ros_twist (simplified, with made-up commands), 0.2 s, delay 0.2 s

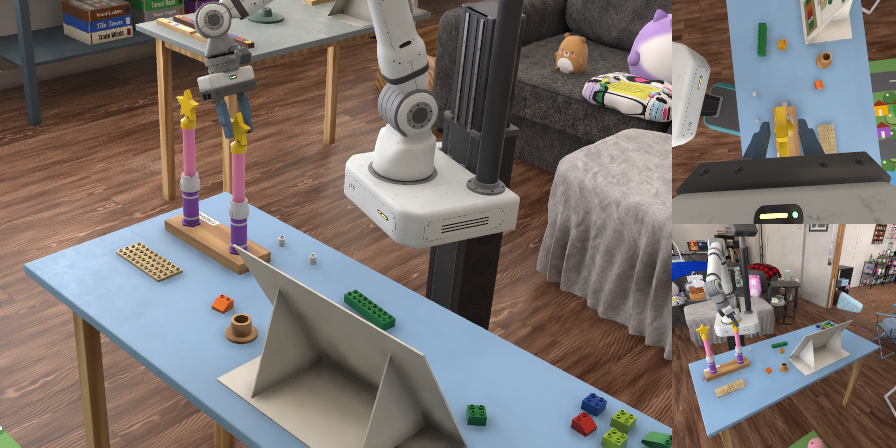R 495 55 312, -11 35 -93, 95 30 0, 40. Camera 1112 1711 1035, -40 -79 -47, -90 44 5

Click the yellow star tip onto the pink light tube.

twist: {linear: {x: 0.014, y: -0.050, z: 0.127}, angular: {x: 0.00, y: 0.00, z: 0.00}}
gripper: {position: 0.070}
